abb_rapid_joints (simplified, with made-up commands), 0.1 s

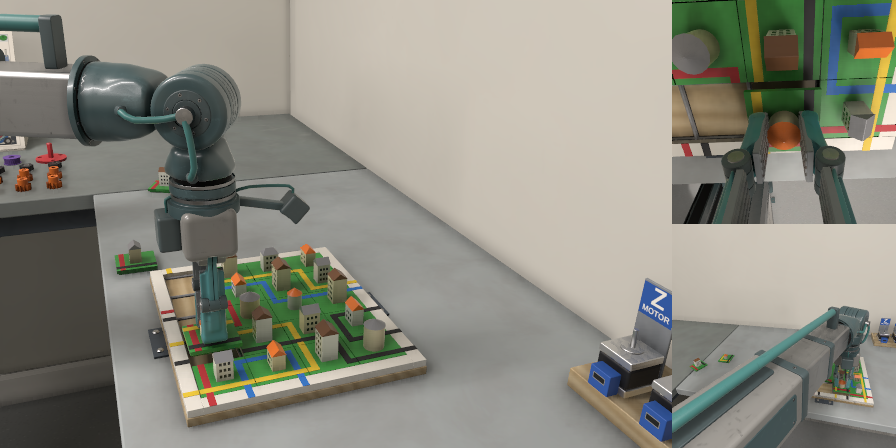R joints 25 90 80 80 0 -90 -25, 613 -258 51, 0 0 -100, 1 -100 0, 22. Torso joints 594. Base. Camera 522 -851 404, 34 86 -38, 93 -35 2
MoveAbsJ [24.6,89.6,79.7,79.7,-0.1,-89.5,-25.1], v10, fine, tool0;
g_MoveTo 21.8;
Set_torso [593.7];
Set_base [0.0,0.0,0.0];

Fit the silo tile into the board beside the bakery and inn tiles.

MoveAbsJ [24.6,88.9,79.8,79.8,-0.1,-88.9,-25.0], v30, fine, tool0;
g_MoveTo 0.0;
Set_base [-0.2,0.0,0.0];
